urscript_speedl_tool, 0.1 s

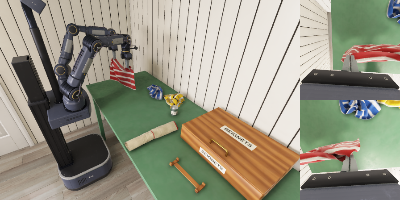R -194 509 1297, 0 100 0, 53 0 -85, 2. L -345 509 1539, 0 100 0, 53 0 -85, 2. Base. Camera 794, 0 55 84, 100 1 0

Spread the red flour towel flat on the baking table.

speedl(in_tool([0.002, -0.022, -0.122, 0.00, 0.00, 0.00]), a=5) # right
rq_move(255) # right
speedl(in_tool([-0.009, -0.039, -0.117, 0.00, 0.00, 0.00]), a=5) # left
rq_move(255) # left
set_base([0.000, 0.000, 0.00])
